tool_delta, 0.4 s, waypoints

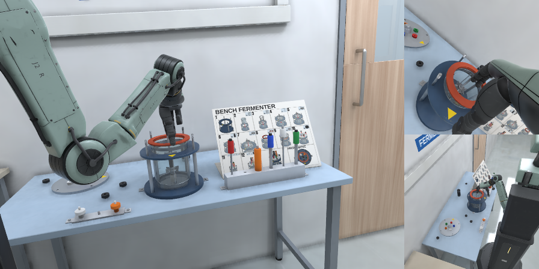R -127 220 896, 5 100 5, -20 -4 98, 105, tips 22 -9 149, 27 119 151, 7 112 150, -13 48 79. Base. Camera 439, -2 24 97, 100 8 0

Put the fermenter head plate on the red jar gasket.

R502500500500500500510t497499499i504506498m501511499r500500499 B500500500
